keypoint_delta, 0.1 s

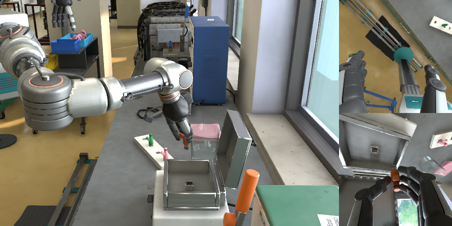R 50 468 995, 32 92 23, -36 -11 93, 16, tips 0 -18 145, 23 14 145, 0 16 147, -23 14 146. L -467 221 1629, 0 100 0, 65 0 -76, 126, tips 0 76 145, 23 -74 147, 0 -74 147, -23 -74 147. Base. Camera 735, 0 37 93, 100 0 0

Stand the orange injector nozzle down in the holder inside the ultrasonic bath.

R502504476497499500514502475t500504498i500500500m500494498r500501500 L500500500 B500500500
